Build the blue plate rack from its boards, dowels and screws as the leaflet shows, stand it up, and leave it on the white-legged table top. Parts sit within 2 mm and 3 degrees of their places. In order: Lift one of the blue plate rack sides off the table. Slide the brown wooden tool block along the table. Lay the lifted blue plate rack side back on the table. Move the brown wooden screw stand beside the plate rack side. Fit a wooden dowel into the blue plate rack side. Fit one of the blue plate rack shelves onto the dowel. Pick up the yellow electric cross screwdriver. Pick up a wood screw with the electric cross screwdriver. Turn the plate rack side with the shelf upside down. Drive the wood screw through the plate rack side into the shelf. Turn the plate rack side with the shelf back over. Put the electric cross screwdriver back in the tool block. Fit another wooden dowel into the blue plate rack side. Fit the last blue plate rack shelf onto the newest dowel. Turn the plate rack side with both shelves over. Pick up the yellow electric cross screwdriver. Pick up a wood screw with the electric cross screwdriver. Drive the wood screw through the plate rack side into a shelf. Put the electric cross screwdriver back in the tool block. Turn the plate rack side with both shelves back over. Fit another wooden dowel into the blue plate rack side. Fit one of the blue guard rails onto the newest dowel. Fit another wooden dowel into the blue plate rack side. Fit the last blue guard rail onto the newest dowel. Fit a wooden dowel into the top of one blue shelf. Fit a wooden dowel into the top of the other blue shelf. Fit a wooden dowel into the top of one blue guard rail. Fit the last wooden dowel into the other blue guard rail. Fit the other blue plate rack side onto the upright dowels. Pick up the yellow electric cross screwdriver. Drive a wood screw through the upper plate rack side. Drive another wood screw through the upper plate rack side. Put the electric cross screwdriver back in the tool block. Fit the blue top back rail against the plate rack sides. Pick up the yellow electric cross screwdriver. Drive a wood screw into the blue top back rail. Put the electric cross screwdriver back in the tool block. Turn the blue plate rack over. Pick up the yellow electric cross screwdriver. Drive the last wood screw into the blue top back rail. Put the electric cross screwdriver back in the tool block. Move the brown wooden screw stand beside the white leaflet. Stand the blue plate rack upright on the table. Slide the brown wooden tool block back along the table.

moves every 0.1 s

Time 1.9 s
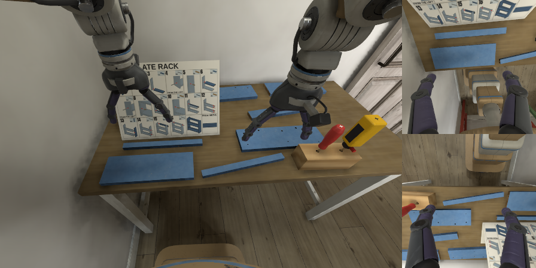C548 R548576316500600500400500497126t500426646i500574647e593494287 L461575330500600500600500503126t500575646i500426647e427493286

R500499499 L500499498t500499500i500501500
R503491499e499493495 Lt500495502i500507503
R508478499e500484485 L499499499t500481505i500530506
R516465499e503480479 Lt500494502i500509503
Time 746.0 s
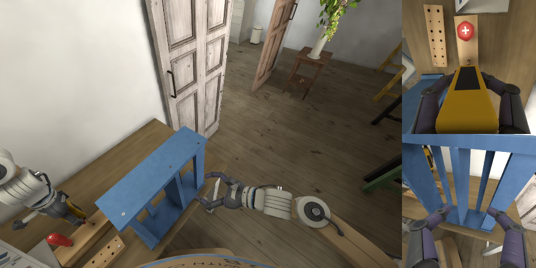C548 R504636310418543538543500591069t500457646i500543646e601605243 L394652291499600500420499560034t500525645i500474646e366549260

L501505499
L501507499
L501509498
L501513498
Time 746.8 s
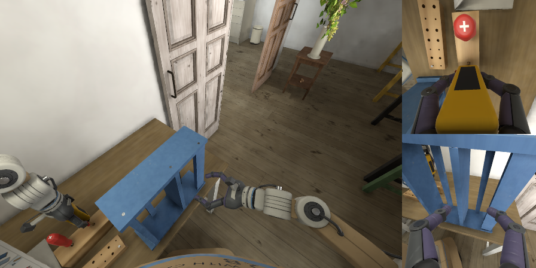C548 R504636310418543538543500591069t500457646i500543646e601605242 L394658291499600499420499560035t500525645i500474646e367552261

L501497499
L501499499
L501504499
L501509499
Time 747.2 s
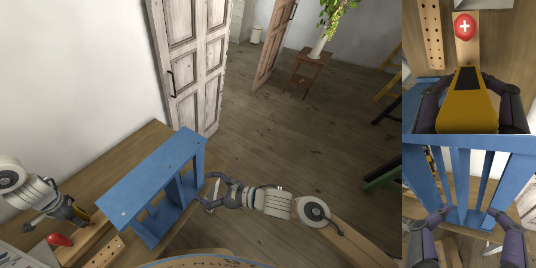C548 R504636310418543538543500591069t500457646i500543646e601605243 L394660291499600500420499560035t500525645i500474646e367553261

L501510499
L500509499
L500507499
L501505499
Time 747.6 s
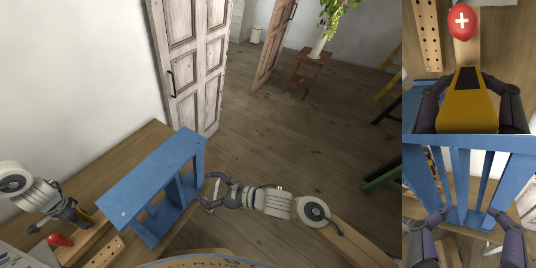C548 R504636310418543538543500591069t500457646i500543646e601605242 L393665291499600499420499560035t500525645i500474646e369556262

hold
hold
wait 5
Lt500480493i500530489
Lt500501500i500501500
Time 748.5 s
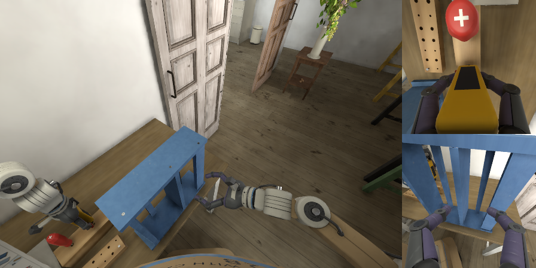C548 R504636310418543538543500591069t500457646i500543646e601605242 L393666291499600500420499560036t500525645i500473646e369556263

Lt500502500i500498500
Lt500503500i500497500
L501498499t500509500i500491500
Lt500512500i500489499
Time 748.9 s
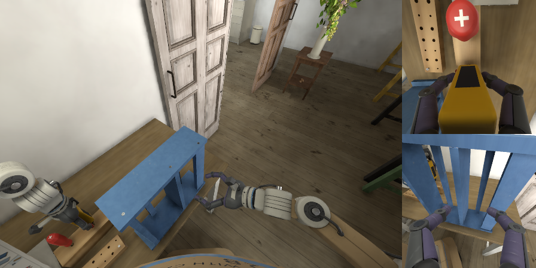C548 R504636310418543538543500591069t500457646i500543646e600605243 L393665292499600500420499560045t500530645i500469647e369556263

Lt500509501i500492500
hold
hold
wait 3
R510499499510493497500t500512500i500488500 L501480499t500512500i500488500
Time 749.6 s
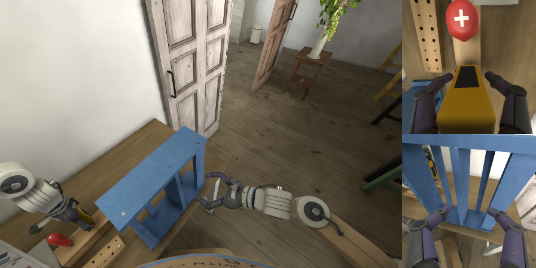C548 R504636310418543538543500591069t500457646i500543646e600605243 L393666292499600500420499560062t500539646i500461647e369556263

R520499500522485494500 L501461499t500524500i500476500
R528498501531480493500t500512500i500488500 L502453499t500527500i500471500
R532498501537477492500t500501500i500499500 L502454499
R533498501539477492500t500511497i500484496 L501455499t500510499i500490499
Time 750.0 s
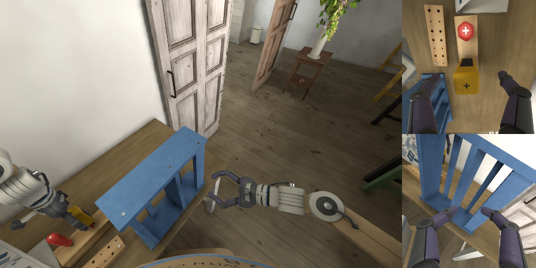C548 R514636310413537532515457589044t500470646i500531646e611599246 L393648292499600500420499560119t500568647i500432647e365548258

R533499501541477493500t500505500i500495500 L500458499
R534499501543478494500i500496501 L500472499
R534498501543479495500t500511497i500485496
R533498501542481496500t500499500i500500501
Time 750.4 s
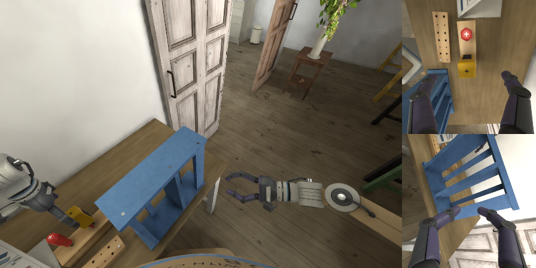C548 R528636311407528523485413546027t500478645i500521645e620591250 L393637292499600500420499560126t500572646i500430647e363544255

R533498501543481497500i500504501
R532498501544482498500
R532498501544484500500
R532498501545485501500
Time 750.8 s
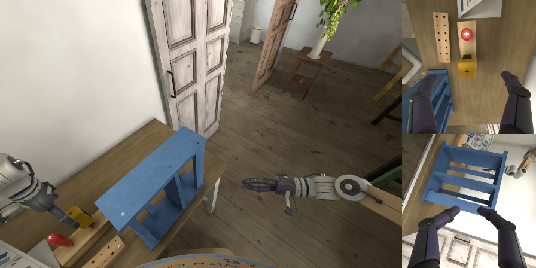C548 R543635312403519514479405479033t500474646i500524646e624584257 L393637291498600500420499560126t500572646i500429647e363544255

R532498501545486502500
R532498501546487503500
R532498502547488504500
R531498501546489505500
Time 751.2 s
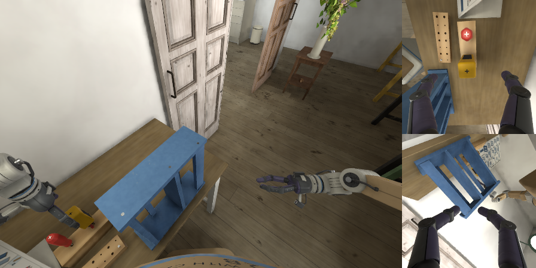C548 R557635312400509504491440420034t500474646i500525646e623579267 L393637291498600500420499560126t500572646i500429647e363544255

R531498501545491505500
R525498500539493506500
R520498499532494506500
R510499498518496503500
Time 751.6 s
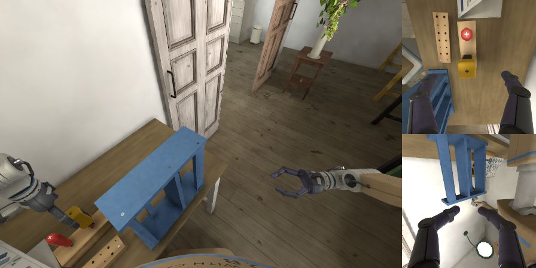C548 R569634313400501496504495400034t500474646i500525646e616581274 L393637291498600500420499560126t500572646i500429647e363544255

R502499498506499501500
hold
hold
hold
hold
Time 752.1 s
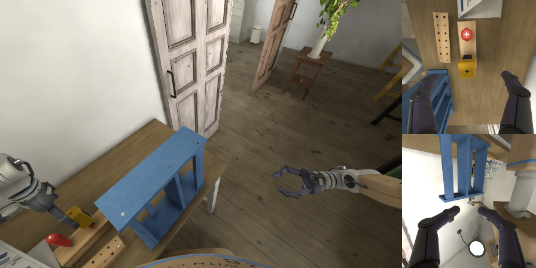C548 R570634313400500495505500400034t500474646i500525646e615582274 L393637291498600500420499560126t500572646i500429647e363544255

R498499498
hold
R499498498
R499498498 L500499498
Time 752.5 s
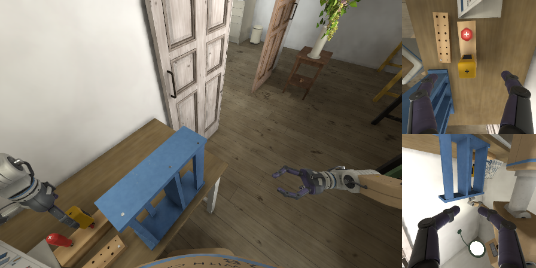C548 R569634313400500495505500400034t500474646i500525646e616582274 L393637291498600500420499560126t500572646i500429647e363544255

hold
L500499499
B501499504
B502497513
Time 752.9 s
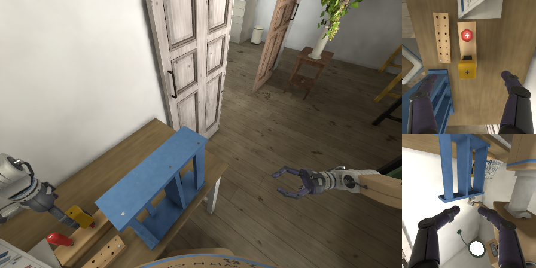C548 R569634313400500495505500400034t500474646i500525646e616581274 L393637291498600500420499560126t500572646i500429647e363544255

B505494524
B507492534
B509489544
B511487553
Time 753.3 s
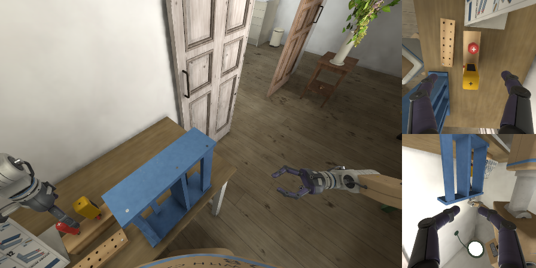C548 R569634313400500495505500400034t500474646i500525646e616582271 L393637291499600500420499560126t500572646i500429647e363544258

B513486561
B514484567
B516482573
B516482576
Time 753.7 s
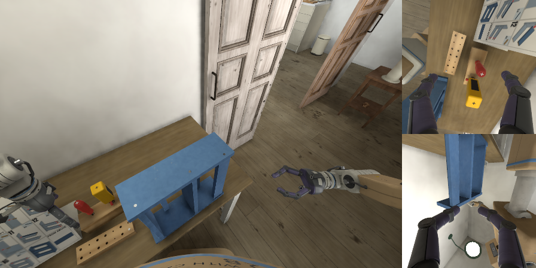C548 R569634313400500495505500400034t500474646i500525646e616581274 L393637291498600500420499560126t500572646i500429647e363544256

B517482579
B517481580
B517482578
B517482578
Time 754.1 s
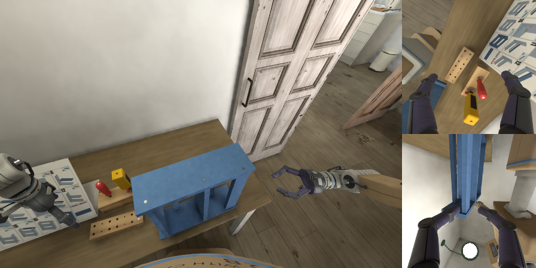C548 R569634313400500495505500400034t500474646i500525646e616581270 L393637291498600500420499560126t500572646i500429647e363544258

B516483573
B514484568
B512486559
B511487552
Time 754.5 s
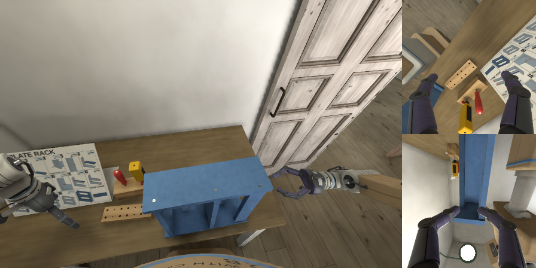C548 R569634312400500495505500400034t500474646i500525646e616581271 L393637291498600500420499560126t500572646i500429647e363544257

B509489544
B507492532
B505494523
B502497512
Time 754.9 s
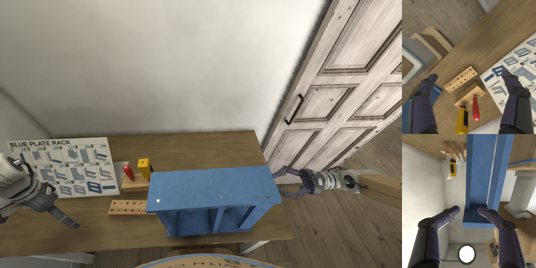C548 R569634312400500495505500400034t500474646i500525646e615581274 L393637291498600500420499560126t500572646i500429647e363544255

hold
hold
hold
hold
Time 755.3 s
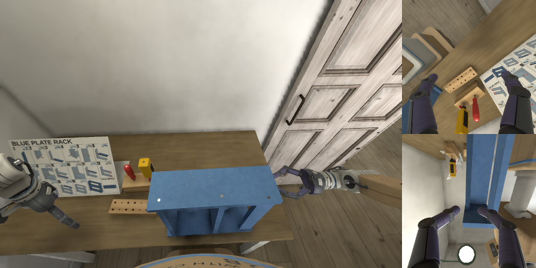C548 R569634313400500495505500400034t500474646i500525646e616581274 L393637291498600500420499560126t500572646i500429647e363544255

hold
R500501499e499504499 L500501499e500507500
R500508498e500512497 L500508498e500519498
R500516498e498522497 L500517498e500530497
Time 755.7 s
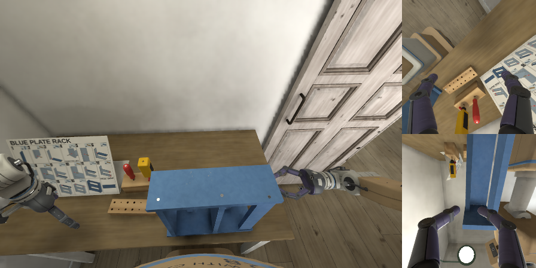C548 R569634312400500495505500400034t500474646i500525646e616581273 L393637291498600499420499560126t500572646i500429647e363545254

R500522499e494528498 L500523499e501535498
R500524499e491530500 L500524500e502534499
R500522499e493527499 L500521499e501532498
R500516499e502521497 L500516498e501530498
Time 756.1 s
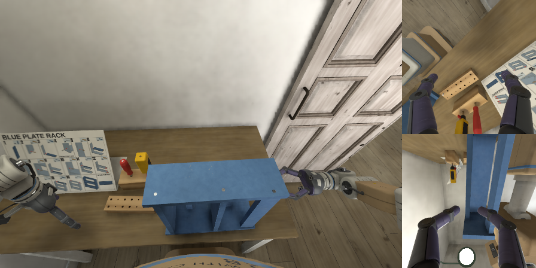C548 R569636313400500495505500400034t500474646i500525646e613585272 L393638291499600499420499560126t500572646i500429647e363551253

R500507498e507512496 L500508499e501521499
Le501510501
hold
hold
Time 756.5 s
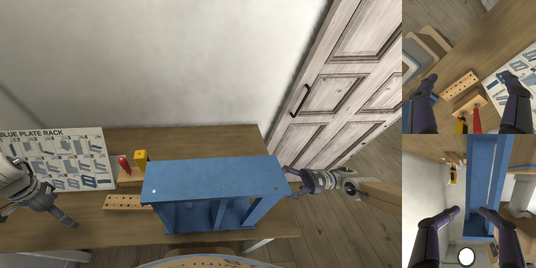C548 R569634313400500495505500400034t500474646i500525646e616584271 L393636291499600500420499560126t500572646i500429647e363553252

hold
R475507498 L517501500e505502513
R451514498 L535501501e511503527
R443516498500499500500 L547502503e518502539
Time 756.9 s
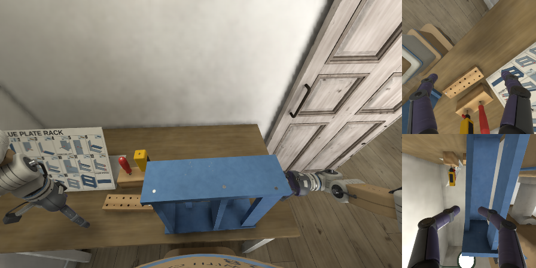C548 R558637312400500494506500400034t500474646i500525646e613586272 L400637292498600500420499560126t500572646i500429647e365553258

R448514498 L553502503500501499500e523503542
R468508499 L545502502501505491500e512503519
R488503498 L535501501501509482500e496501493
L525501499503512477500
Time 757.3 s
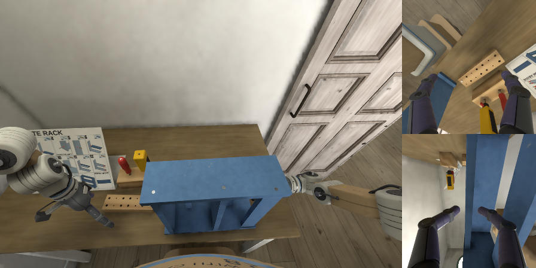C548 R544641312400500494506500400034t500474646i500525646e608589273 L421639293515599500427511567126t500572646i500429647e370554266

L521500500505513475500
L519501501506513475500
L520501503508512474500
L520501503510511474500
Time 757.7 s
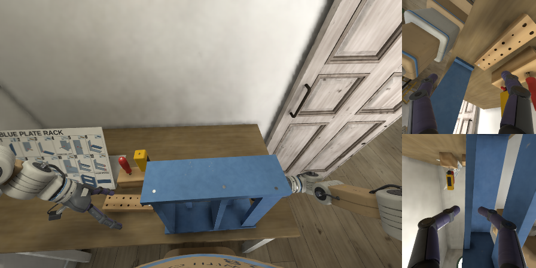C548 R544641312400500494506500400034t500474646i500525646e608589273 L432639294550587502448528581126t500572646i500429647e365555256

L519501502510511475500
L520501501511510475500
L520502501513509475500
L520502501514508475500
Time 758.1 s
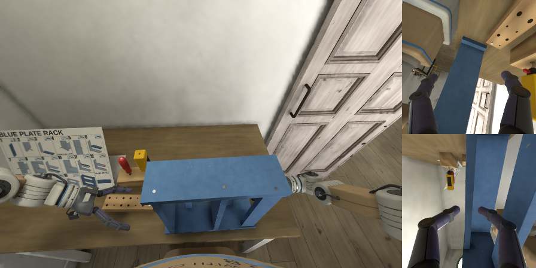C548 R544641312400500494506500400034t500474646i500525646e608589273 L442640295577563504472529592126t500572646i500429647e365560252

L520503501514507475500
L521503501515506475500
L521503501515505476500
L522503501515504475500
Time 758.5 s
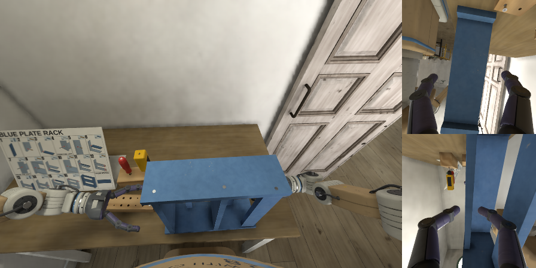C548 R544641312400500494506500400034t500474646i500525646e608589273 L452641296595530505490516598126t500572646i500429647e370571254

L522503501515502476500
L520503500513501479500
L516502500511500484500
L510501500506500491500
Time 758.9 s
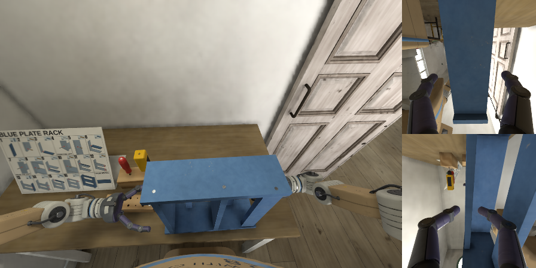C548 R544641312400500494506500400034t500474646i500525646e608588273 L459641296600501506494500600126t500572646i500429647e382585256

R500498499 L503500499502500497500
hold
hold
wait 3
R501499499
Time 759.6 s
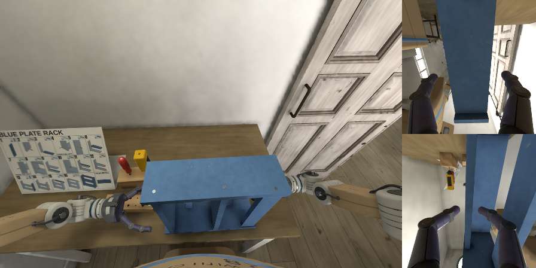C548 R544641312400500494506500400034t500474646i500525646e608588273 L460642296600500506494500600126t500572646i500429647e383587256

hold
hold
R500498499
hold
R495498499 L505498499
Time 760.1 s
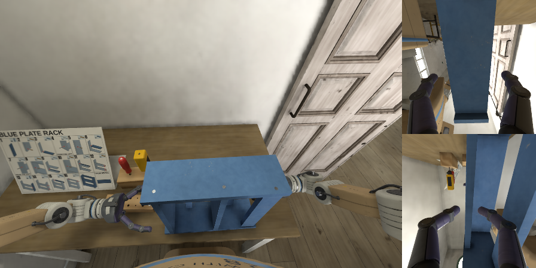C548 R544641312400500494506500400034t500474646i500525646e608589273 L460642296600500506494500600126t500572646i500429647e383587256

R486498497 L514498501
R481498497 L520498501
R481498497501501500500 L520498501
R484498497 L517499501
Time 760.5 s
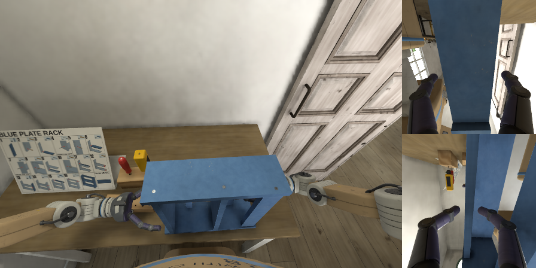C548 R536641311400500494506500400034t500474646i500525646e607588274 L467641297600500506494500600126t500572646i500429647e385588257

R486498498 L514498500
R490498499 L510498500
R495499498 L505499499
L501499499
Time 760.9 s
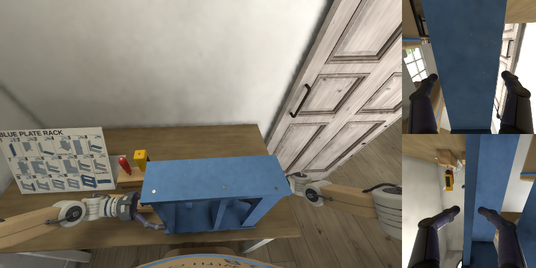C548 R533641311400500494506500400034t500474646i500525646e607589274 L471641297600500506494500600126t500572646i500429647e387589258

hold
hold
Rt500504500i500496500 Lt500494500i500505500
hold
Rt500504500i500495500 Lt500495500i500505500
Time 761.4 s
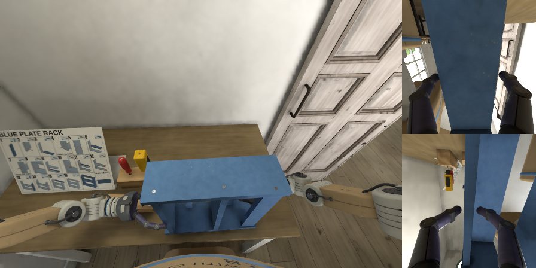C548 R533641311400500495505500400027t500478646i500522646e607589274 L471641297600500506494500600116t500566646i500434647e387589258

R500498499t500504500i500496500 Lt500497500i500504500
Rt500504500i500496500 Li500505500
Rt500504500i500496500 Lt500498500
Rt500504500i500496500 Lt500497500i500499500
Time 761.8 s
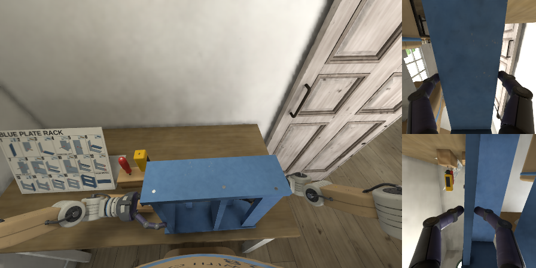C548 R533641311400500495505501400018t500483646i500517646e607589274 L471641297600500506494500600110t500563646i500437646e387589258

Rt500504500i500496500 Lt500497500
Rt500504500i500495500 Lt500497500
Rt500506497i500490496 Lt500497500
Rt500520490i500470484 Lt500501500i500501500
Rt500532480i500455467 Lt500486502i500526503
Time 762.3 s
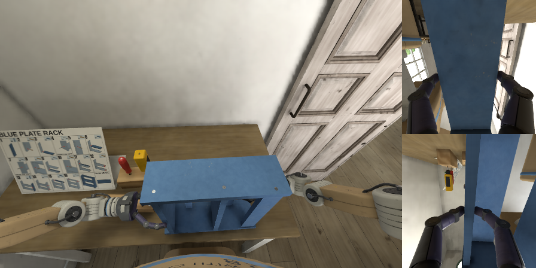C548 R533641311400500495505500400012t500486645i500514646e607589274 L471641297600500506494500600108t500561646i500436647e387589258

Rt500534478i500452463 Lt500468500i500551498
Rt500534478 Lt500455495i500567488
hold
Lt500455494i500566486
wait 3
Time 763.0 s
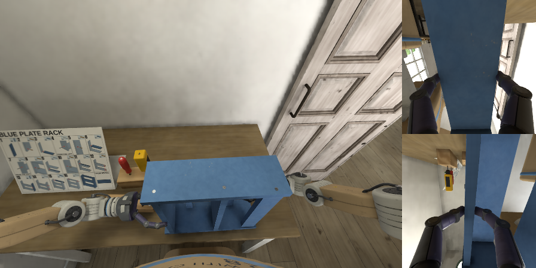C548 R533641311400500494506500400010t500487645i500514646e607589274 L471641297600500506494500600102t500558647i500439647e387589258

R501482500 L500482499
R501467500499500500500 L500467499499500500500
R500470502495500501500 L500469502495500499500
R500483504490500500500 L500483504489500499500
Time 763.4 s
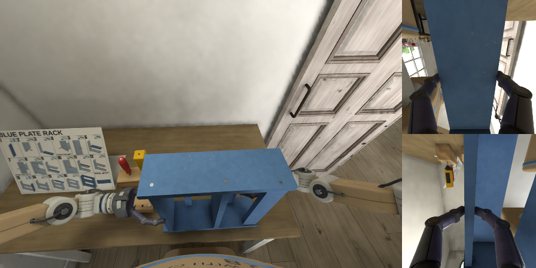C548 R533633312400501495505494400010t500487645i500514646e613582275 L471633298600501506494504600102t500558647i500439647e381585256

R500491507487500500500 L500490507485500498500
R500495508484500500500 L499492509483500498500
R500500510478500500500 L499492512477500498500
R499502512472500499500 L499492516471500498500
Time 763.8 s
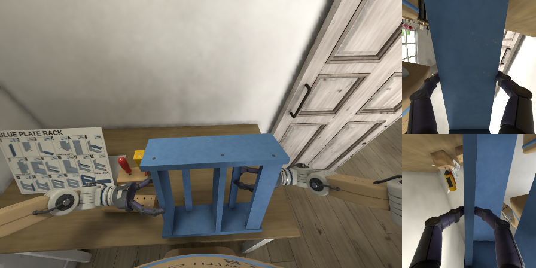C548 R533633316400500495505467406010t500487645i500514646e611583276 L471630303600501505495532594103t500558647i500439647e382585257

R500503512469500498500 L499493518467500498500
R500503512467500498500 L499493519466500498500
R500502509466500499500 L500494517465499498500
R500501507466500499500 L499494516465499498500
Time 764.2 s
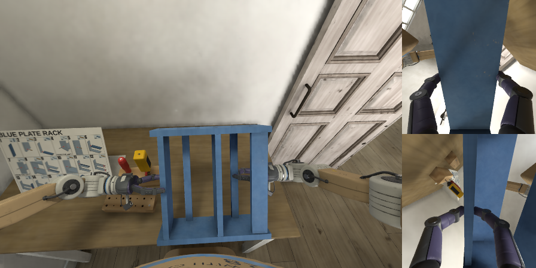C548 R533636321400500495504430429010t500486645i500513645e605586279 L471629310600501505496570572103t500559647i500440647e386586262

R500501503466500498500 L499495514465499498500
R500500501466500498500 L500495512466499498500
R500499497466500498500i500455465 L500496509465500499500
R501498494466500498500 L500496507465500499500
